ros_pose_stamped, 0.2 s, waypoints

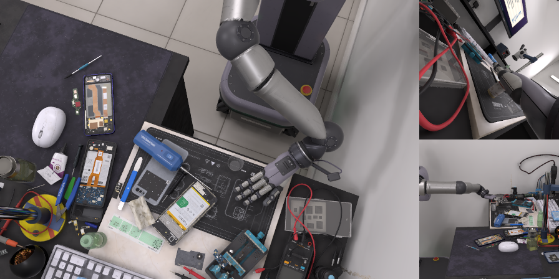R 581 63 -1, 38 -26 -89, 70 -54 46, 24, tips 47 87 62, 22 120 81, 3 127 88, -15 122 82. Camera 718 -19 912, -22 -9 -97, -35 94 -1
pose: {position: {x: 0.5813, y: 0.0627, z: -0.0007}, orientation: {x: 0.871, y: 0.430, z: 0.116, w: 0.208}}
gripper: {position: 0.0240}
thumb: {thumb_x: 0.0469, thumb_y: 0.0869, thumb_z: 0.0622}
index: {index_x: 0.0222, index_y: 0.1199, index_z: 0.0813}
middle: {middle_x: 0.0030, middle_y: 0.1271, middle_z: 0.0882}
ring: {ring_x: -0.0146, ring_y: 0.1218, ring_z: 0.0819}

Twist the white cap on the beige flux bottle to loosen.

pose: {position: {x: 0.5781, y: 0.0615, z: -0.0253}, orientation: {x: 0.736, y: 0.638, z: 0.148, w: 0.170}}
gripper: {position: 0.0219}
index: {index_x: 0.0214, index_y: 0.1194, index_z: 0.0820}
middle: {middle_x: 0.0060, middle_y: 0.1261, middle_z: 0.0881}
ring: {ring_x: -0.0145, ring_y: 0.1220, ring_z: 0.0817}
